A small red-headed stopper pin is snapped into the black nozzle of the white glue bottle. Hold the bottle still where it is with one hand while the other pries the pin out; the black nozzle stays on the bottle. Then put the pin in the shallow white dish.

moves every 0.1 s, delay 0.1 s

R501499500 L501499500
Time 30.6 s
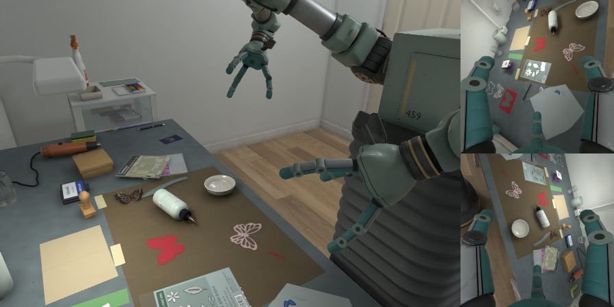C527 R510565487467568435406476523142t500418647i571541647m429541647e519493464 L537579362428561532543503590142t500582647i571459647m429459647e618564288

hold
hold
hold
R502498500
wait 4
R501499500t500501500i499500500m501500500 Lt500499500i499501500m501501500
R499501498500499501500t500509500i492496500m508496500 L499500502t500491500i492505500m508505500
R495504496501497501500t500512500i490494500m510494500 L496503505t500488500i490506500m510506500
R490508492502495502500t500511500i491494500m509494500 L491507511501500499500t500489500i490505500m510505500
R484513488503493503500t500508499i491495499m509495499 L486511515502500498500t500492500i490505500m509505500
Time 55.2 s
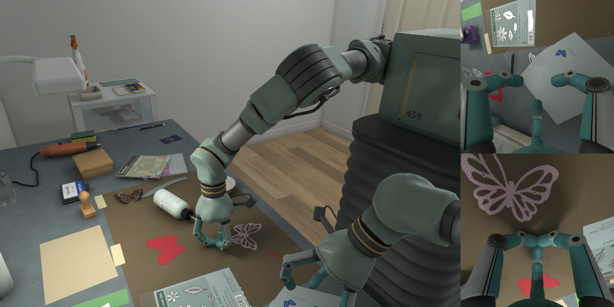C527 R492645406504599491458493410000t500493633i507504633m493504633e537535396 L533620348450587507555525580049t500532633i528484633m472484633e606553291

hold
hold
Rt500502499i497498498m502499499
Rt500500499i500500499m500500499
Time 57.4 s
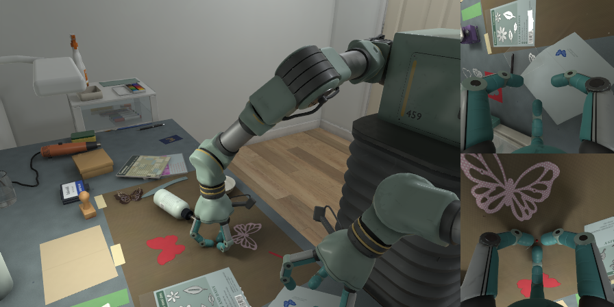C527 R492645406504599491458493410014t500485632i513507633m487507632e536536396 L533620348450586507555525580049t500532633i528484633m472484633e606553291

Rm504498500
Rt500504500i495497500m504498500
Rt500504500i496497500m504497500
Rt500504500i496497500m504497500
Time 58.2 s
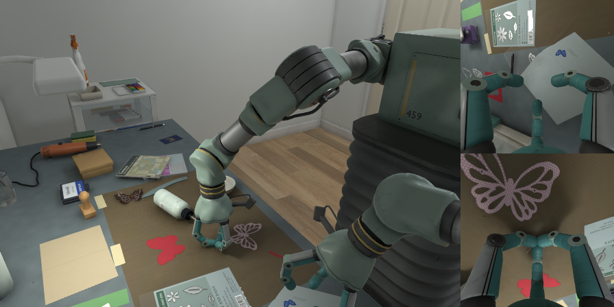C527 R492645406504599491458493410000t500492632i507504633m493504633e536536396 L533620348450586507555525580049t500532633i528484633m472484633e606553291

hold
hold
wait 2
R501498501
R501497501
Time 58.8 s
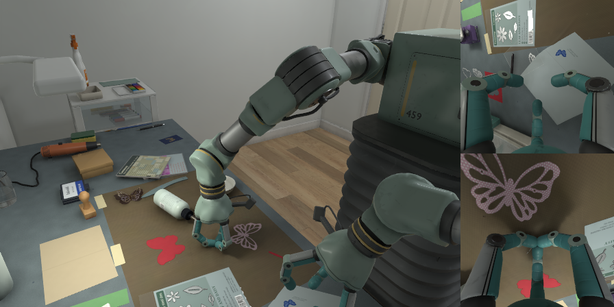C527 R492645406504599491458493410000t500492632i507504632m494504632e536536396 L533620348450587507555525580049t500532633i528484633m472484633e606553291

R501493502
R500488503t500502499i497498498m502498498
R500481506
R500475510499501501500
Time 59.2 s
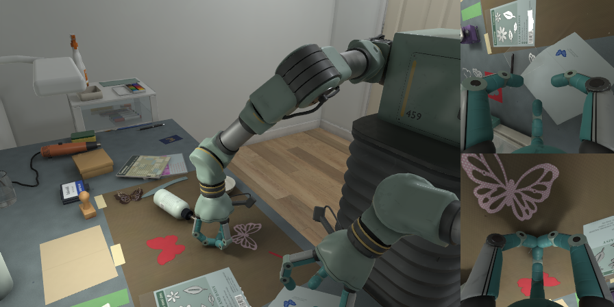C527 R492644406504599491458493410000t500492632i507504633m493504632e537535396 L533620348450587507555525580049t500532633i528484633m472484633e606553291

R500471516499503501500
R499469523499504501500
R499469532499505501500
R498470540499506502500e489473517
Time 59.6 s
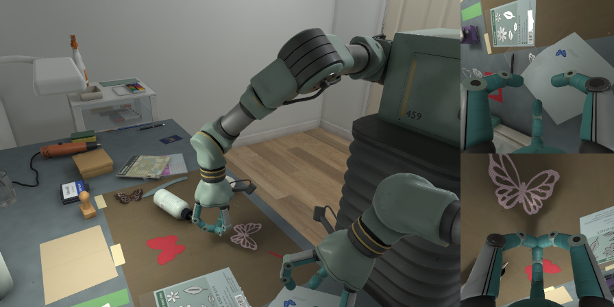C527 R491635410503599490456492411000t500492632i507504633m493504632e537528397 L533620348450586507555525580049t500532633i528484633m472484633e606553291

R498472549499507502500e484473523
R498474554499508502500e481476527
R498478557499508502500e479479530
R498482557499508502500e478482533
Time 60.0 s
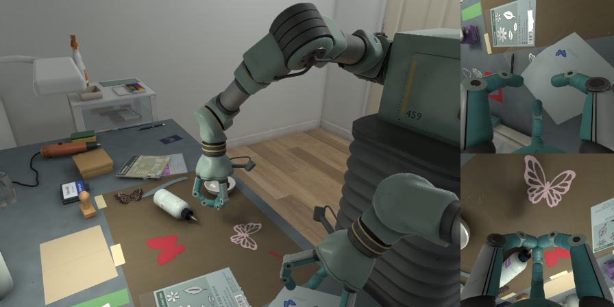C527 R490626425500599488449490415000t500492632i507504633m493504632e533518404 L533620348450586507555525580049t500532633i528484633m472484633e606553291

R498490557499509503500e478491531
R498497556499509503500e478505527
R498504556499508502500e478520521
R498508555499508502500e477525522
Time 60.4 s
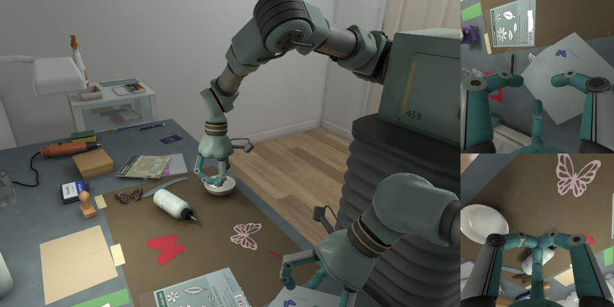C527 R489622444495599487441487420000t500492632i507504633m493504632e526514414 L533620348450587507555525580049t500532633i528484633m472484633e606553291

R498509551499507502500e478522524
R498508545499507503500e480515527
R499506534i498499499m502497498
R500504524499504502500
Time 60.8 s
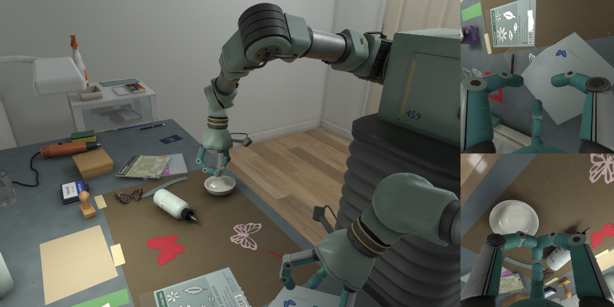C527 R488625461492599486435484426000t500492632i507504633m493504632e518520423 L533620348450587507555525580049t500532633i528484633m472484633e606553291

R501502513500502501500
hold
hold
hold
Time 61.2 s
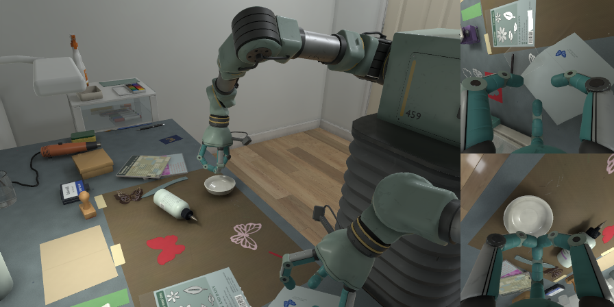C527 R488626467490599486433483428000t500492632i507504633m493504632e515521428 L533620348450587507555525580049t500532633i528484633m472484633e606553291

hold
hold
R501498499
hold
hold
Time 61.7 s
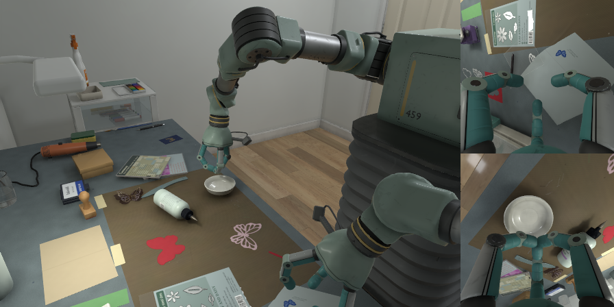C527 R488626467490599486433483428000t500492632i507504633m493504632e515522427 L533620348450587507555525580049t500532633i528484633m472484633e606553291

hold
R501499500
hold
hold
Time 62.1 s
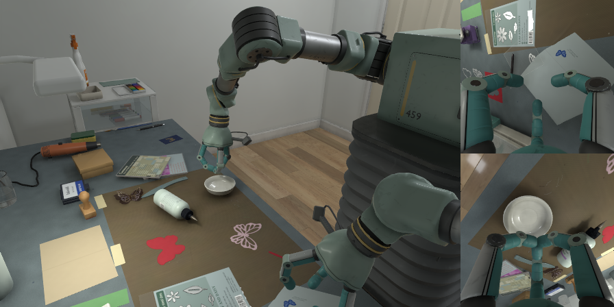C527 R488626467490599486433483428000t500492632i507504633m493504632e516521427 L533620348450587507555525580049t500532633i528484633m472484633e606553291

R501500500499502501500
R501502500499504501500
R502505501499508502500
R502508501498511503500
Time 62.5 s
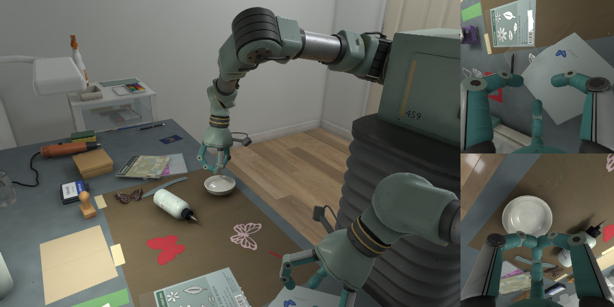C527 R488627467489598486431482430000t500492632i507504633m493504632e515522427 L533620348450587507555525580049t500532633i528484633m472484633e606553291

R502510501497515505500e500518492
R502513501497518506500e501525489
R502515500497517506500e502527487
R502516500498515505500
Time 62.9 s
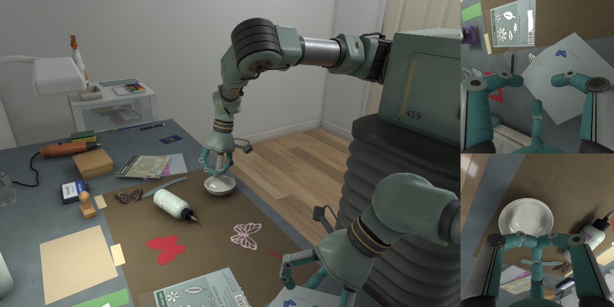C527 R488631467481597486421476444000t500492632i507504633m493504632e515526425 L533620348450587507555525580049t500532633i528484633m472484633e606553291

R501517500499510503500m503498497
R501516500499506502500e502524491
R501514501e502527493
R501511501e503524492 L501499501
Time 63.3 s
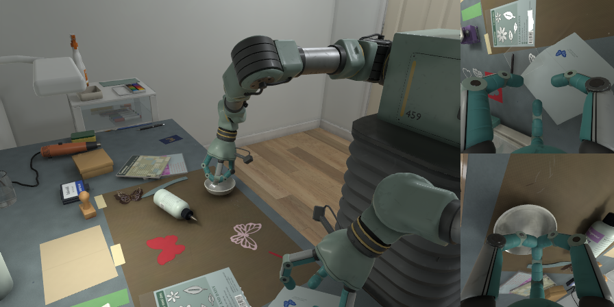C527 R488637467476596487416473454000t500492632i507504633m493504632e516534423 L533620348450587507555525580049t500532633i528484633m472484633e606553291

R501507501
R501504500m503499498
Rt500501500i499500500m501499500
Rt500499500i501500500m499500500
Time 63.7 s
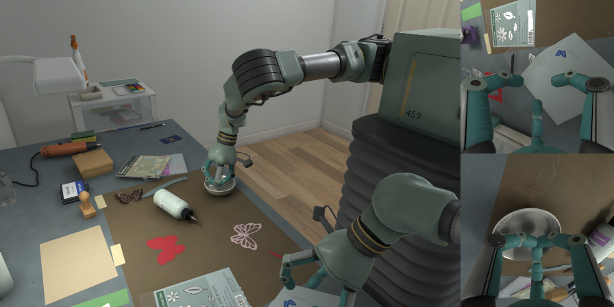C527 R488640467476596486416472454000t500492632i507504633m493504632e516540421 L533620348450587507555525580049t500532633i528484633m472484633e606553291

Rt500497500i502501500m498501500
Rt500496500i503502500m497502500
Rt500495500i504503500m496503500
Rt500495500i505503500m494504500
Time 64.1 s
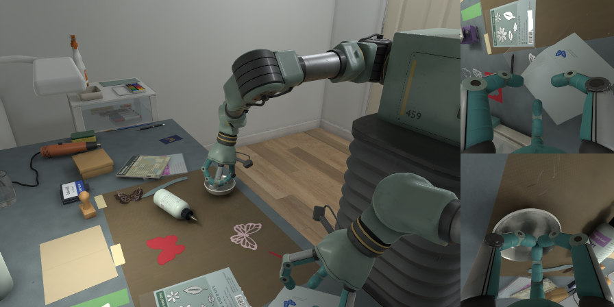C527 R488640467476596486416472454005t500489633i509505633m491505632e516541421 L533620348450587507555525580049t500532633i528484633m472484633e606553291

Rm494504500
hold
hold
Rm501499501
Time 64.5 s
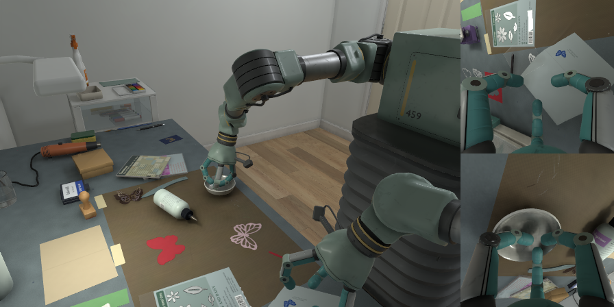C527 R488640467476596486416472454016t500485633i513508633m485509632e516541421 L533620348450587507555525580049t500532633i528484633m472484633e606553291

Rm502499500
hold
hold
R501498500
R501496500
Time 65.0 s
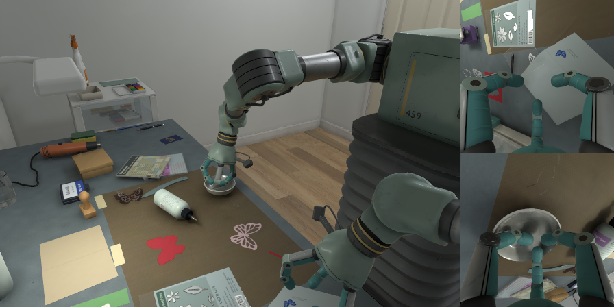C527 R488640467476596486416472454015t500485633i513508633m486508632e516541421 L533620348450587507555525580049t500532633i528484633m472484633e606553291

R501491500
R501485501
R502477501
R502470501t500499500i501501499m499500500
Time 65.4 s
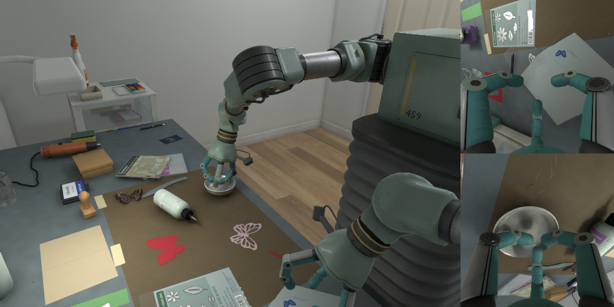C527 R488637467476596487416472454015t500485633i513508633m486508632e517539421 L533620348450587507555525580049t500532633i528484633m472484633e606553291

R504463500
R507458500t500496500i504502500m497502500e507463497
R512454501t500495500i505502500m496503500e509458498
R515452501t500496500i504502500m497502500e511456499
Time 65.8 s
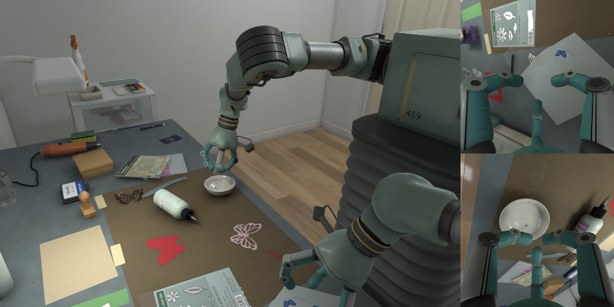C527 R489625467476596486416472454020t500482633i515509632m485509632e518529420 L533621348450587507555525580049t500532633i528484633m472484633e606553291

R516454501t500492500i507504500m493504500e513458497
R514458500t500497500i503502500m497502500e514464497
R512468500t500490501i509505500m491505500e512473497
R508478501t500492501i507504501m492504501e508482499
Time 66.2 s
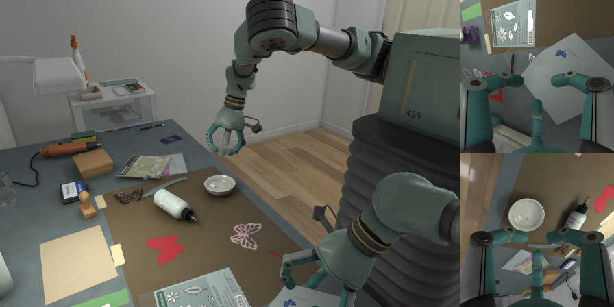C527 R494610467476596486416472454033t500475633i521512632m479512632e522515419 L533620348450587507555525580049t500532633i528484633m472484633e606553291

R505488501
Ri503502501
hold
hold
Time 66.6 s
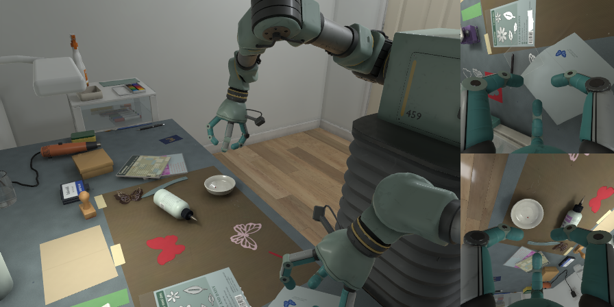C527 R495606467476596486416472454048t500468634i528516633m472516633e524509419 L533620348450587507555525580049t500532633i528484633m472484633e606553291

hold
hold
hold
hold
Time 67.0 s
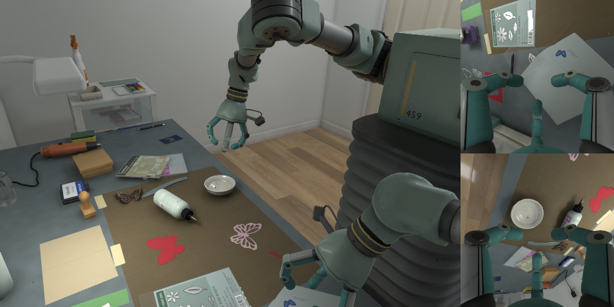C527 R495606467476596486416472454049t500467634i528516633m472516633e524509419 L533620348450587507555525580049t500532633i528484633m472484633e606553291

hold
hold
hold
hold
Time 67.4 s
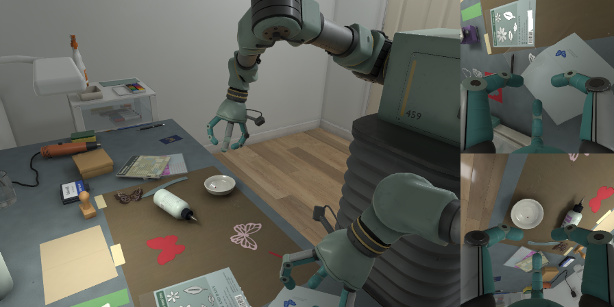C527 R495606467476596486416472454049t500467634i528516633m472516633e524509419 L533620348450587507555525580049t500532633i528484633m472484633e606553291

done
